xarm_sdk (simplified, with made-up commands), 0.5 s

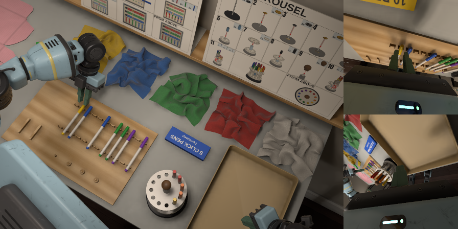R 626 -159 169, -10 51 -86, -11 -86 -50, 0. L 478 480 53, -47 -19 -86, 39 -92 -1, 14. Base. Camera 380 -150 1163, 25 33 -91, 80 -60 0
right.set_servo_cartesian([625.5, -159.3, 169.4, -149.9, 8.3, -2.3])
right.set_gripper_position(0)
left.set_servo_cartesian([477.7, 480.0, 53.5, -179.1, 30.5, 23.7])
left.set_gripper_position(107)
base.move(0.0, 0.0, 0.0)

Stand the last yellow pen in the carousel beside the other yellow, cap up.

right.set_servo_cartesian([625.5, -159.4, 169.2, -149.9, 8.3, -2.3])
right.set_gripper_position(3)
left.set_servo_cartesian([478.5, 480.0, 30.1, -179.1, 30.4, 23.2])
base.move(-0.1, -0.1, 0.0)
